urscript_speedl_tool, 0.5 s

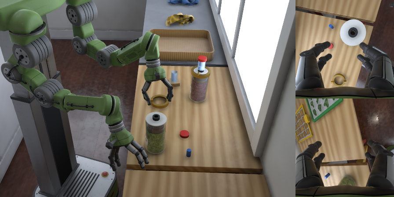R -69 990 868, 31 86 -40, -86 43 28, 116, tips 18 -66 147, 18 66 147, -18 66 147, -18 -66 147. L 49 874 1140, 16 93 -34, -98 11 -16, 73, tips 18 45 147, 18 -44 147, -18 -44 147, -18 44 147. Base. Camera 1111, 0 61 80, 100 0 0

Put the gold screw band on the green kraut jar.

speedl(in_tool([0.000, 0.000, 0.000, 0.00, 0.00, 0.00]), a=5) # right
rq_move(20) # right
set_thumb([0.000, 0.000, 0.000]) # right
set_index([0.000, 0.000, 0.000]) # right
set_middle([0.000, 0.000, 0.000]) # right
set_ring([0.000, 0.000, 0.000]) # right
speedl(in_tool([-0.165, -0.024, 0.014, -0.09, -0.18, 0.68]), a=5) # left
rq_move(29) # left
set_thumb([0.000, 0.025, 0.000]) # left
set_index([0.000, -0.025, 0.001]) # left
set_middle([0.000, -0.025, 0.001]) # left
set_ring([0.000, 0.025, 0.001]) # left
set_base([0.000, 0.000, 0.000])
